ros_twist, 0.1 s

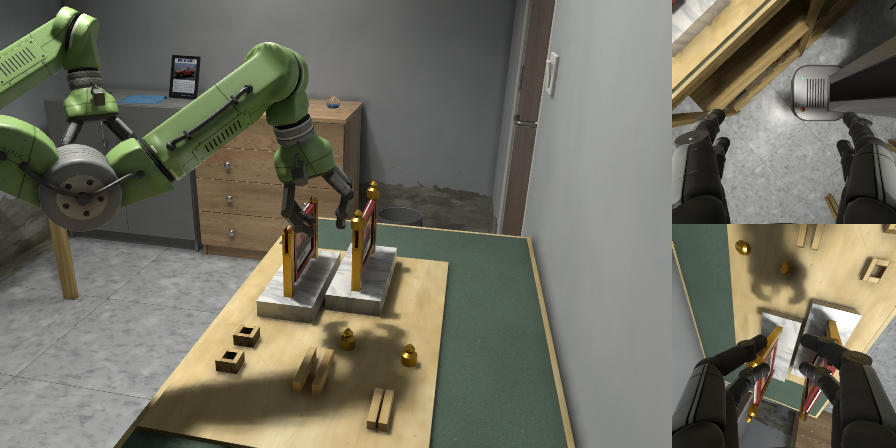R 551 -262 193, 31 -4 -95, -78 57 -28, 36, tips 19 -26 147, 18 26 147, -18 26 146, -18 -26 146. L 306 128 222, -1 -30 -95, -100 2 0, 126, tips 18 74 147, 18 -74 147, -18 -74 147, -18 74 147. Base. Camera 58 -990 549, 54 75 -38, 82 -58 1

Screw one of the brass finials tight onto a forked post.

right_twist: {linear: {x: -0.032, y: -0.192, z: -0.149}, angular: {x: -0.19, y: 0.45, z: 0.53}}
right_gripper: {position: 0.035}
right_thumb: {thumb_x: 0.000, thumb_y: 0.000, thumb_z: 0.000}
right_index: {index_x: 0.000, index_y: 0.000, index_z: 0.000}
right_middle: {middle_x: 0.000, middle_y: 0.000, middle_z: 0.000}
right_ring: {ring_x: 0.000, ring_y: 0.000, ring_z: 0.000}
left_twist: {linear: {x: 0.000, y: 0.000, z: 0.000}, angular: {x: 0.00, y: 0.00, z: 0.00}}
left_gripper: {position: 0.126}
left_thumb: {thumb_x: 0.000, thumb_y: 0.000, thumb_z: 0.000}
left_index: {index_x: 0.000, index_y: 0.000, index_z: 0.000}
left_middle: {middle_x: 0.000, middle_y: 0.000, middle_z: 0.000}
left_ring: {ring_x: 0.000, ring_y: 0.000, ring_z: 0.000}
cmd_vel: {linear: {x: 0.000, y: 0.000}, angular: {z: 0.00}}
